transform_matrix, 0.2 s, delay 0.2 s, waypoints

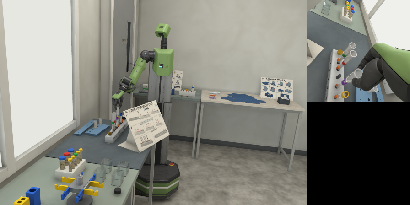R 583 -383 215, -2 -2 -100, 75 -66 0, 9, tips 15 30 123, 15 64 125, 7 45 63, -10 43 55. Base. Camera 2620 -275 803, -96 8 -25, 7 100 6
matrix: 0.656 0.755 -0.022 0.583 0.754 -0.656 -0.024 -0.383 -0.032 0.000 -0.999 0.215; gripper: 0.009; thumb: 0.015 0.030 0.123; index: 0.015 0.064 0.125; middle: 0.007 0.045 0.063; ring: -0.010 0.043 0.055
base: 0.000 0.000 0.000

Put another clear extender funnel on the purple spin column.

matrix: 0.661 0.750 -0.019 0.582 0.750 -0.661 -0.026 -0.384 -0.032 0.003 -0.999 0.208; gripper: 0.000; thumb: 0.016 0.040 0.121; index: 0.017 0.054 0.122; ring: -0.010 0.043 0.056
base: 0.000 0.000 -0.001
